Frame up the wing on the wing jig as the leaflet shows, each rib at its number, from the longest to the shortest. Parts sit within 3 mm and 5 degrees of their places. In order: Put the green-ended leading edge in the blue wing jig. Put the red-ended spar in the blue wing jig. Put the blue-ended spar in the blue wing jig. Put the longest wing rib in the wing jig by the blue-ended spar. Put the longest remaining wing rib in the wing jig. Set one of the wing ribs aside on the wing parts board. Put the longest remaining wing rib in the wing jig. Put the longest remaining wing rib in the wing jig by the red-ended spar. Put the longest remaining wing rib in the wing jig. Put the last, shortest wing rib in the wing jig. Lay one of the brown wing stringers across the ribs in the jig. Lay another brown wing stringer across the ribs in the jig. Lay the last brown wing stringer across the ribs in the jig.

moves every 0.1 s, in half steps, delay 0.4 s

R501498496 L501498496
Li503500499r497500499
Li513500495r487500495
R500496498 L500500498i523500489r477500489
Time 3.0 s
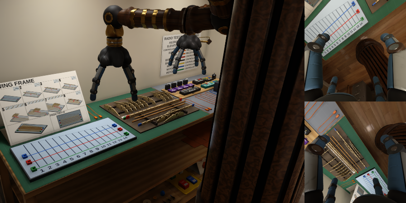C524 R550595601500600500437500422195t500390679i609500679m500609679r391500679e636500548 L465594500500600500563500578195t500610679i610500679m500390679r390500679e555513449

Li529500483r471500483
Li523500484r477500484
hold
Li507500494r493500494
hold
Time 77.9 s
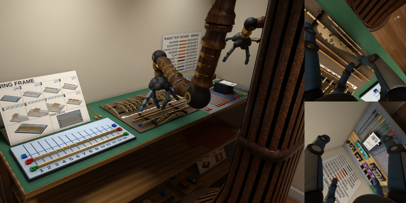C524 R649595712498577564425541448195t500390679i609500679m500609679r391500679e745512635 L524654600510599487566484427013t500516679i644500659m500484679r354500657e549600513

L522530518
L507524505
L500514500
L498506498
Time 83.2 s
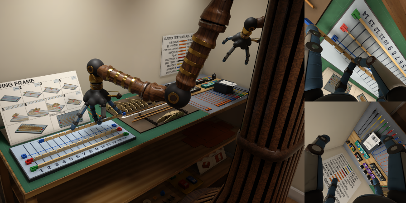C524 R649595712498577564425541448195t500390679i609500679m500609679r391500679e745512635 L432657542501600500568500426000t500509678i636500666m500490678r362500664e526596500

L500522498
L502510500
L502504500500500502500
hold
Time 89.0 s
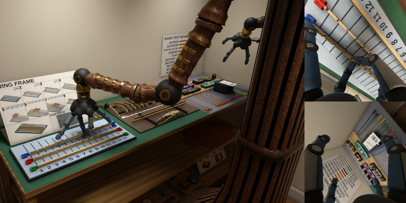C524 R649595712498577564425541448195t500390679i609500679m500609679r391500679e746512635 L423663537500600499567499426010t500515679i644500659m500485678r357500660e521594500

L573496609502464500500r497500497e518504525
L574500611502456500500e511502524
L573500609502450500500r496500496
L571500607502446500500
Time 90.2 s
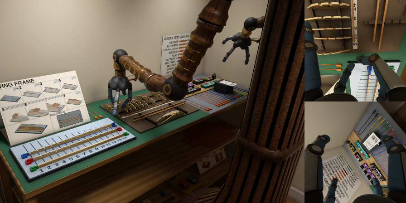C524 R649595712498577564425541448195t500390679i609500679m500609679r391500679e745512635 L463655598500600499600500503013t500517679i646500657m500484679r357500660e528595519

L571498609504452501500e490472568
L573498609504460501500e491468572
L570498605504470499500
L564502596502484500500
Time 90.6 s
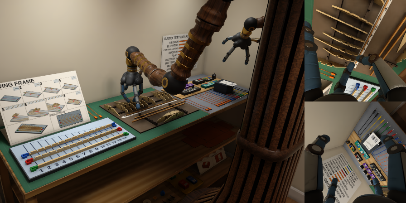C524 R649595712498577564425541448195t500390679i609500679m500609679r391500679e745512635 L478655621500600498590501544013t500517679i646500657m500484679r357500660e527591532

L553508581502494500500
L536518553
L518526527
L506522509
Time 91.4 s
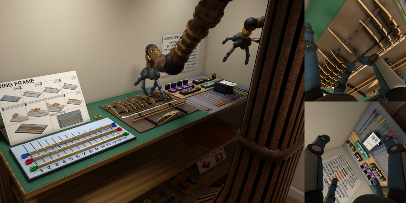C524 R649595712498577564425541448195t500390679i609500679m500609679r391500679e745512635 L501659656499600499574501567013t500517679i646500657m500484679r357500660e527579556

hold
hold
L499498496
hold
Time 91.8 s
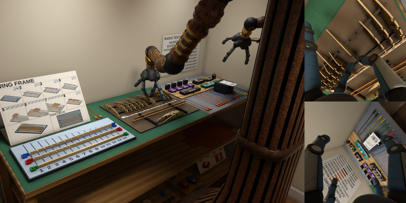C524 R649595712498577564425541448195t500390679i609500679m500609679r391500679e746512635 L501661656500600499574501567013t500517679i646500657m500484679r357500660e527579556

L499498496
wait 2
L499484496
L498472492
L487468476
L474470455500502500500
L460478429500508500500
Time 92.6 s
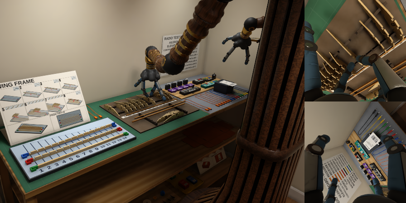C524 R649595712498577564425541448195t500390679i609500679m500609679r391500679e745512635 L501661656500600499574501567013t500517679i646500657m500484679r357500660e527580555

L447490409500516500500
L438498397500528498500
L436502393498540500500e493528430
L438502395498548500500
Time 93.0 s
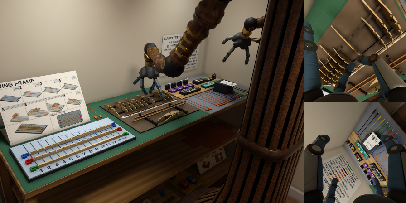C524 R649595712498577564425541448195t500390679i609500679m500609679r391500679e746512635 L497654649499600500575500566013t500517679i646500657m500484679r357500660e527584547

L441500400498552500500
L446500405498554500500
L447502409498554500500
L448500411498552500500
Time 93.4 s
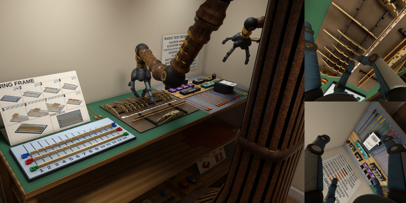C524 R649595712498577564425541448195t500390679i609500679m500609679r391500679e746512635 L484653627500600501589500546013t500517679i646500657m500484679r357500660e527592530

L448500413498552500500
L450500415498552500500
L450500415498552500500
L448500411498552500500
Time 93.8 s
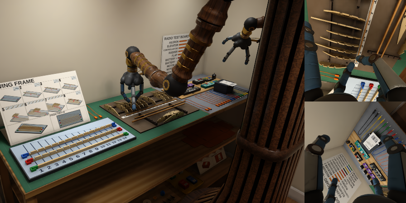C524 R649595712498577564425541448195t500390679i609500679m500609679r391500679e746512635 L472653607500600501600500507013t500517679i646500657m500484679r357500660e529595519

L445500408498552500500
L442500402498550500500
L438500397498550500500
L437500393498544500500
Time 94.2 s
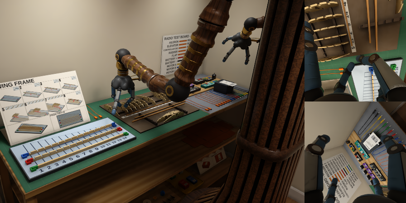C524 R649595712498577564425541448195t500390679i609500679m500609679r391500679e746512635 L461653589500600501594500467013t500517679i646500657m500484679r357500660e531597512

L438500395498534500500e485498470
L445506408498518500500
L455514424
L473524451
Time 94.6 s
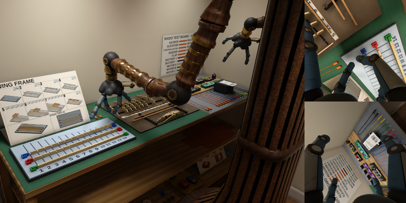C524 R649595712498577564425541448195t500390679i609500679m500609679r391500679e745512635 L447653567500600501575500434013t500517679i646500657m500484679r357500660e531598506

L489530476500500502500
L496526491
L499516496
hold
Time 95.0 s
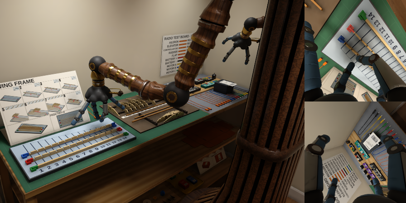C524 R649595712498577564425541448195t500390679i609500679m500609679r391500679e745512635 L436656549500600500567500425013t500517679i646500657m500484679r357500660e528597502

hold
hold
L493502508
L487504515
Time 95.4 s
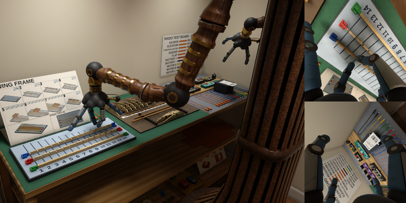C524 R649595712498577564425541448195t500390679i609500679m500609679r391500679e745512635 L435661547500600500566500425013t500517679i646500657m500484679r357500660e529597501

L487510513
L492516508
L495512503
L498508500
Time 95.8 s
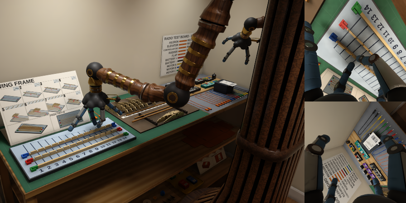C524 R649595712498577564425541448195t500390679i609500679m500609679r391500679e745512635 L434661548500600500566500425013t500517679i646500657m500484679r357500660e527597502

L500508498
L501510496
L499510496
hold
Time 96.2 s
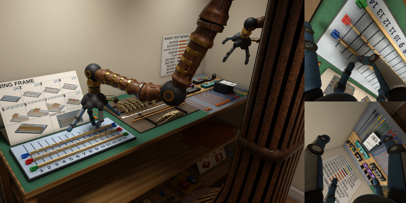C524 R649595712498577564425541448195t500390679i609500679m500609679r391500679e745512635 L433664550500600500566500425013t500516679i646500657m500484679r357500660e525596502

L497500495
hold
L499500494
L499500496
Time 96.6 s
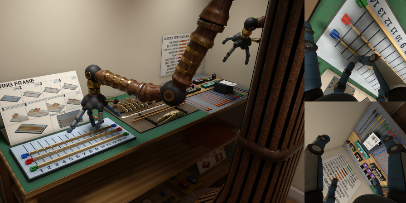C524 R649595712498577564425541448195t500390679i609500679m500609679r391500679e745512635 L432665550500600500566500425013t500516679i646500657m500484679r357500660e525596502

hold
hold
hold
L500486498
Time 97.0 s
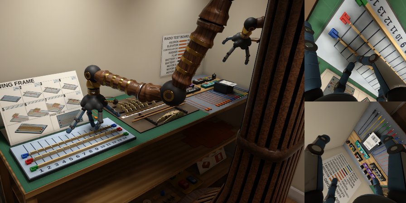C524 R649595712498577564425541448195t500390679i609500679m500609679r391500679e746512635 L432665550500600500566500425013t500516679i646500657m500484679r357500660e525596502

L502472500
L508458508
L515450523
L534460550500494500500
L552476577500484498500
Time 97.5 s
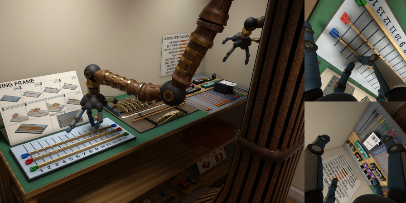C524 R649595712498577564425541448195t500390679i609500679m500609679r391500679e745512635 L432662550500600500566501425013t500516679i646500657m500484679r357500660e525596502

L564490596500472498500
L566496602500460500500
L567500600500452500500
L564500594502448500500e498496527
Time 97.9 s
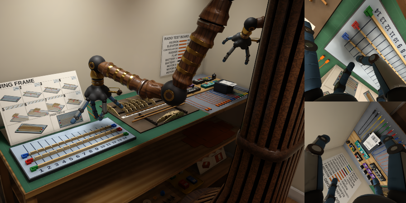C524 R649595712498577564425541448195t500390679i609500679m500609679r391500679e745512635 L439654561500600500571500429013t500516679i646500657m500484679r357500660e527596505

L559500589502448500500
L555500584502448500500
L555500582504448499500
L555498580504448499500
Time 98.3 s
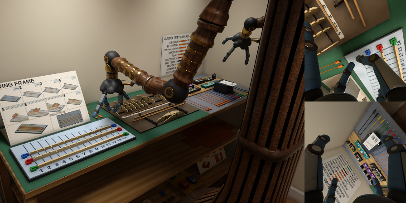C524 R649595712498577564425541448195t500390679i609500679m500609679r391500679e745512635 L454654583499600499591500458013t500516679i646500657m500484679r357500660e528596512

L553498581502448500500
L555498582502448500500
L557498584502448500500
L558498586502448500500
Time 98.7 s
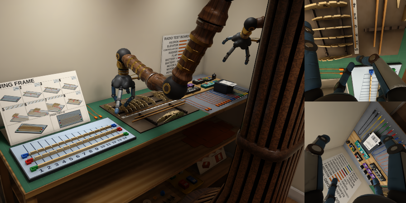C524 R649595712498577564425541448195t500390679i609500679m500609679r391500679e745512635 L466654602499600499600501497013t500516679i646500657m500484679r357500660e528595519

L561498593502448500500
L565498598502450500500
L567498600502458500500e493468571
L567498600502466500500e496464573
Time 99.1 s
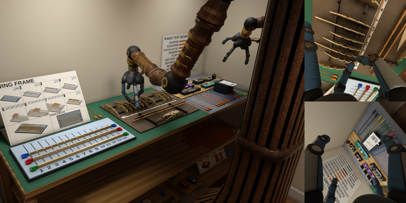C524 R649595712498577564425541448195t500390679i609500679m500609679r391500679e745512635 L479654622500600499593501537013t500516679i646500657m500484679r357500660e527592530

L558502588502480502500e501464569
L548510571
L530520545504500499500
L515526521
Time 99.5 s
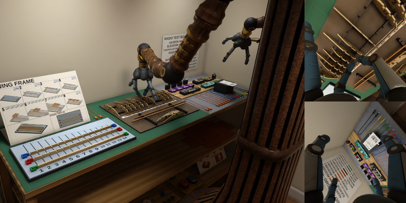C524 R649595712498577564425541448195t500390679i609500679m500609679r391500679e745512635 L493654644500600498576501565013t500516679i646500657m500484679r357500660e526585546

L503522505
L498514498
hold
L499500496
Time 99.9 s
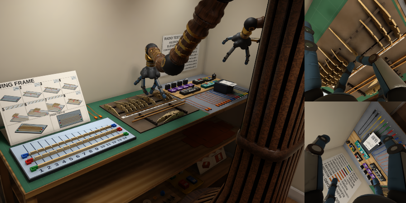C524 R649595712498577564425541448195t500390679i609500679m500609679r391500679e745512635 L501658656499600499574501568013t500516679i646500657m500484679r357500660e527580555

hold
hold
L499508496
L497518495500502500500
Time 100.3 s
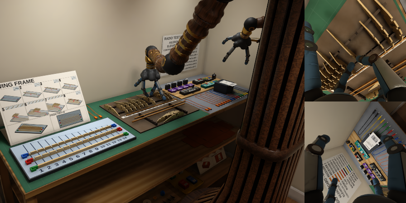C524 R649595712498577564425541448195t500390679i609500679m500609679r391500679e746512635 L501660656500600500574500567013t500516679i646500657m500484679r357500660e527580555

L499520496
L499518496
L500514498
L502508498
hold
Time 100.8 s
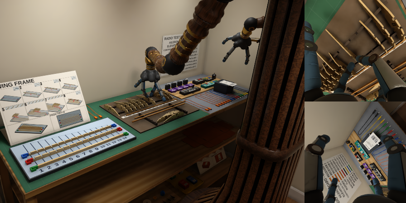C524 R649595712498577564425541448195t500390679i609500679m500609679r391500679e746512635 L500663656500600500575501567013t500516679i646500657m500484679r357500660e527579556

hold
L499498496
hold
Lt500497500m500503500r497500497
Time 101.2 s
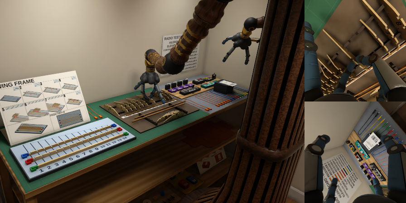C524 R649595712498577564425541448195t500390679i609500679m500609679r391500679e746512635 L501666656500600499575501567013t500516679i646500657m500484679r357500660e527579556

Lt500495500m500506500
Lt500495500
Lt500495500m500506500r497500497
Lt500495500m500506499
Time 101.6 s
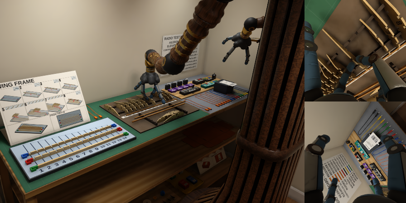C524 R649595712498577564425541448195t500390679i609500679m500609679r391500679e746512635 L501666656500600500575501567013t500516679i646500657m500484679r357500660e527579556

Lt500498500m500504499
Lt500488492i498500502m500519488r498500498
Lt500477483i494500505m500534473r501500501
Lt500469475i491500508m500544460r505500504
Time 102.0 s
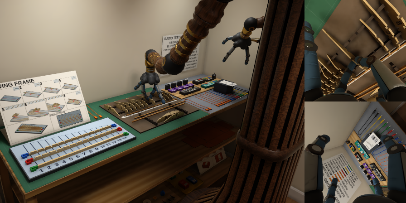C524 R649595712498577564425541448195t500390679i609500679m500609679r391500679e746512635 L501666656500600500575501567002t500511679i646500657m500489680r358500661e527579556

Lt500470476i492500507r507500505
L500496498t500470477i492500506r508500506
L500486498i492500506r508500506
L502470498i494500504r508500505
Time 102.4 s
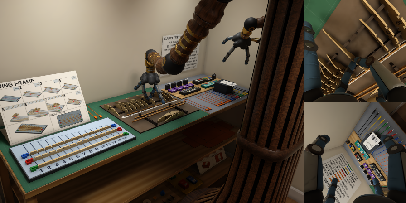C524 R649595712498577564425541448195t500390679i609500679m500609679r391500679e746512635 L501666656500600500575501567000t500509678i642500661m500492679r360500663e527579556

L505450493i498500501r505500503
L511436485
L532442460i502500499r504500502
L552458429
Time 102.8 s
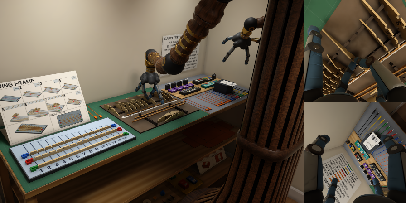C524 R649595712498577564425541448195t500390679i609500679m500609679r391500679e746512635 L501664656500600500575500567000t500508678i631500670m500492679r368500669e527580555

L542478401r505500503
L511494383r505500502
L470502382
L437502389
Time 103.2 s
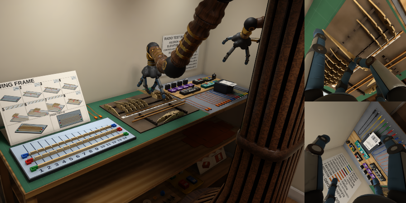C524 R649595712498577564425541448195t500390679i609500679m500609679r391500679e746512635 L506652650499600500575500567000t500508678i626500673m500492679r374500673e532587546

L418502395r504500502
L414502398
L413500400
L412500399498498500500
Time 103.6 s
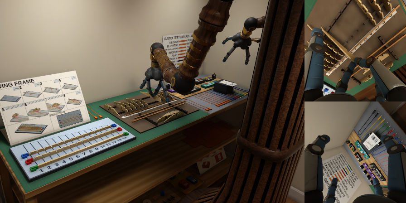C524 R649595712498577564425541448195t500390679i609500679m500609679r391500679e745512635 L505650626499600501575500567000t500508678i628500672m500492679r380500675e539596526

L412500399
L412500399
L413500400
L413500400
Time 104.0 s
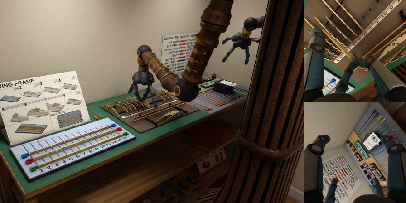C524 R649595712498577564425541448195t500390679i609500679m500609679r391500679e745512635 L486650605500600501575500567000t500508678i628500672m500492679r384500677e542599517

L413500400
L413500400e474496483
L413500402498498500500
L413498400
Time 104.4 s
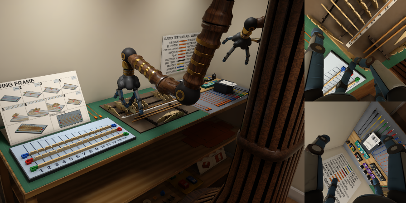C524 R649595712498577564425541448195t500390679i609500679m500609679r391500679e745512635 L467650583500600501574500567000t500508678i628500672m500492679r384500677e541599512

L415498402
L415500402
L414500400
L413498400
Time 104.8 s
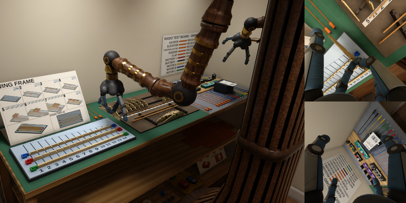C524 R649595712498577564425541448195t500390679i609500679m500609679r391500679e745512635 L448651561500600500574500568000t500508678i628500672m500492679r384500677e534598509

L414498400
L415498402
L415498402500498502500
L415498402e431468474
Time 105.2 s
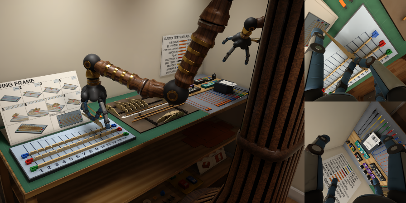C524 R649595712498577564425541448195t500390679i609500679m500609679r391500679e745512635 L429651540501600500574499568000t500508678i628500672m500492679r384500677e524595506

L415500402e428462469
L414500400
L415498402
L416500408
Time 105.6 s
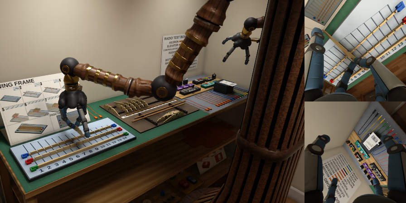C524 R649595712498577564425541448195t500390679i609500679m500609679r391500679e746512635 L410651518501600501573499568000t500508678i628500672m500492679r384500677e509589502

L427506418
L440514431
L463524455
L483530479
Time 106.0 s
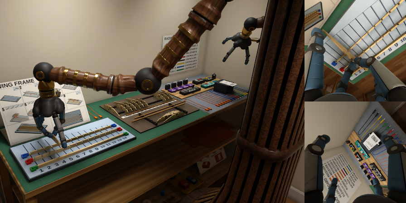C524 R649595712498577564425541448195t500390679i609500679m500609679r391500679e746512635 L391651497501600501573499568000t500508678i628500672m500492679r384500677e492578495

L495526495
L498514500
L502506502498500502500
hold
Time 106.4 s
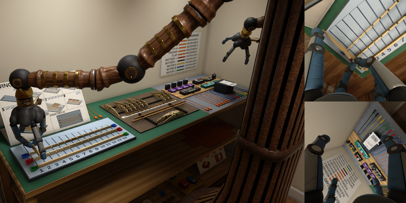C524 R649595711498577564425541448195t500390679i609500679m500609679r391500679e746512635 L379656484501600501573499568000t500508678i628500672m500492679r384500677e481567491

hold
hold
hold
Lt500471478m501544460r501500500
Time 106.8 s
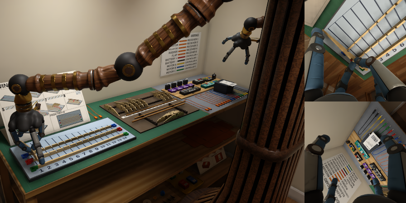C524 R649595712498577564425541448195t500390679i609500679m500609679r391500679e746512635 L379659484500600500573500568000t500508678i628500672m500492679r384500677e481567491

hold
L502498502
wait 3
L504504499497504505500
L504510501496508509500
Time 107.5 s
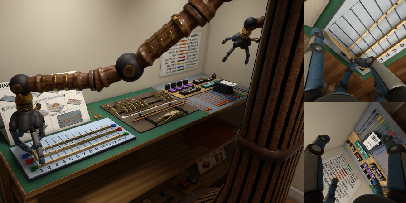C524 R649595712498577564425541448195t500390679i609500679m500609679r391500679e746512635 L379659484500600500573500568000t500508678i628500672m500492679r385500677e481568491

L506516501497506507500
L504514499
L502512498
L502508498
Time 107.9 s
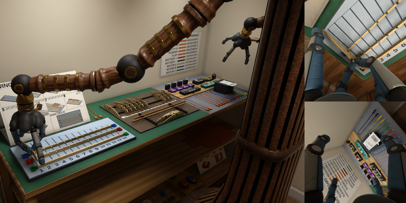C524 R649595712498577564425541448195t500390679i609500679m500609679r391500679e746512635 L379660484497600498575504566000t500508678i628500672m500492679r385500677e484571492

L502504500
L500502502500500502500
L502502498
L501504494
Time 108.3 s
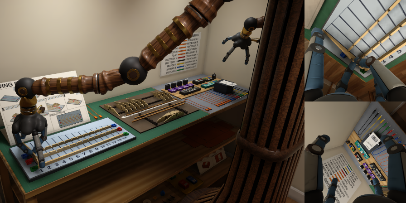C524 R649595712498577564425541448195t500390679i609500679m500609679r391500679e745512635 L379663484496600498576505565000t500508678i628500672m500492679r385500677e484571492

L502504498
L502504502
L502506502
L502504500
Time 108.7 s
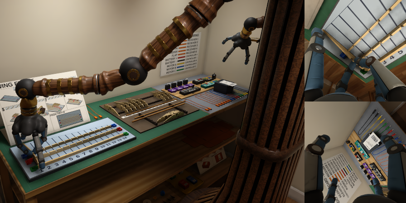C524 R649595712498577564425541448195t500390679i609500679m500609679r391500679e745512635 L379664484495600498575505565000t500508678i628500672m500492679r385500677e484571491

L502502498
L502500498
hold
hold
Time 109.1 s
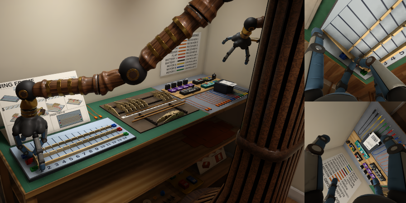C524 R649595712498577564425541448195t500390679i609500679m500609679r391500679e745512635 L379665484495600498575505565000t500508678i628500672m500492679r385500677e484571492

Lt500485490i501500500m500525483
Lt500500501m500501500
Lt500501500m500499500
Lt500501499m500499499
Lt500501499i499500501m500499499
Lt500502499i498500502m500498499
